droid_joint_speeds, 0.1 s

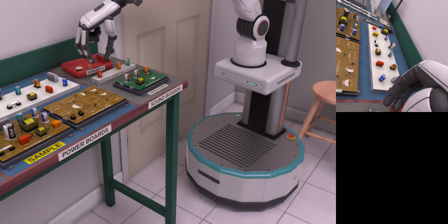R joints 10 31 67 -28 52 9, 816 -149 911, 2 -1 -100, 90 -43 3, 33, tips 21 38 177, 34 91 178, 9 93 178, -14 57 94, -30 55 84. Torso joints 318. Camera 1552 881 1377, -64 -60 -48, -69 72 1

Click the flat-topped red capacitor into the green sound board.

[0.11, 0.00, 0.01, 0.54, -0.10, -0.76, 0.81, 0.000, 0.000, 0.000, 0.000, 0.000, 0.000, 0.000, -0.019, 0.000, 0.000, 0.000, 0.000, 0.000, 0.000, 0.000, 0.000]
